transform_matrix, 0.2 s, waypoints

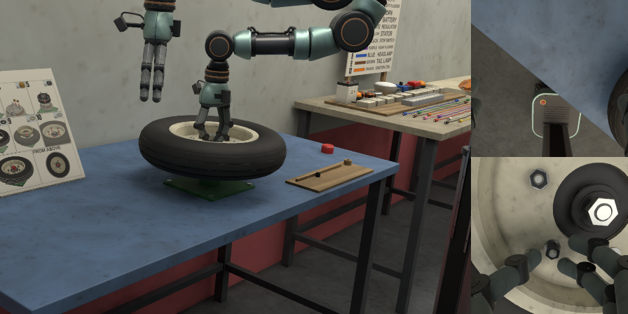R 522 -212 143, 0 0 -100, -71 -71 0, 19, tips 0 -16 145, 12 26 149, -12 15 146. L 637 90 315, 0 0 -100, 0 -100 0, 126, tips 0 75 145, 12 -74 147, -12 -74 147. Base. Camera 506 1303 528, -3 -96 -27, -100 1 9
right matrix: 0.705 -0.709 -0.002 0.522 -0.709 -0.705 -0.003 -0.212 0.000 0.003 -1.000 0.143; gripper: 0.019; thumb: 0.000 -0.016 0.145; index: 0.012 0.026 0.149; middle: -0.012 0.015 0.146
left matrix: 1.000 0.001 -0.002 0.637 0.001 -1.000 0.001 0.090 -0.002 -0.001 -1.000 0.315; gripper: 0.126; thumb: 0.000 0.075 0.145; index: 0.012 -0.074 0.147; middle: -0.012 -0.074 0.147
base: 0.000 0.000 0.000

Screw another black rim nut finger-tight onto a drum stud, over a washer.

right matrix: 0.955 -0.295 -0.005 0.521 -0.295 -0.955 0.005 -0.211 -0.006 -0.004 -1.000 0.145; gripper: 0.015; index: 0.012 0.016 0.147
left matrix: 1.000 0.001 -0.003 0.638 0.001 -1.000 0.000 0.091 -0.003 0.000 -1.000 0.314
